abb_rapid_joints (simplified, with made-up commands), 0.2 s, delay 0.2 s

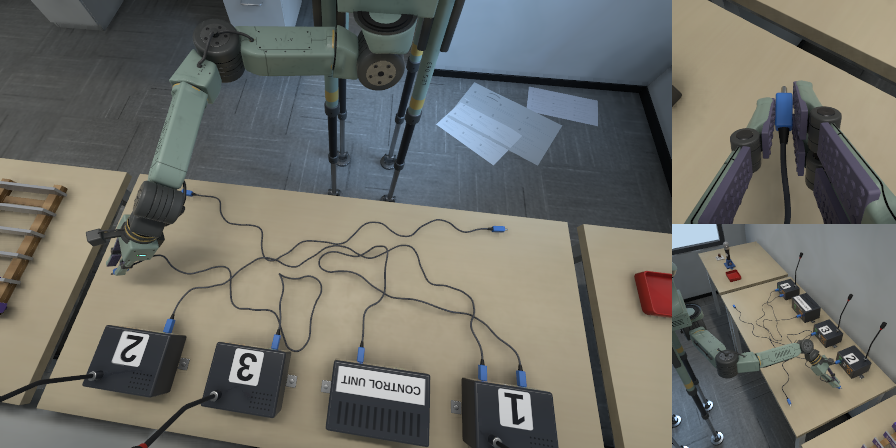R joints 83 98 -98 84 -127 62 72, 764 -537 830, 40 -63 -67, -84 -54 0, 13. Torso joints 567. Base. Camera 867 -8 1495, -37 -7 -93, -13 99 -2
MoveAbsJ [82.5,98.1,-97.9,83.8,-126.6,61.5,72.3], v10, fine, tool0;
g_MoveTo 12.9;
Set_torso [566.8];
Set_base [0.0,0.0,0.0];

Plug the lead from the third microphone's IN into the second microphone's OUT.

MoveAbsJ [86.7,97.4,-97.6,85.8,-119.3,48.0,53.9], v100, fine, tool0;
g_MoveTo 0.0;
Set_base [0.1,0.0,0.0];
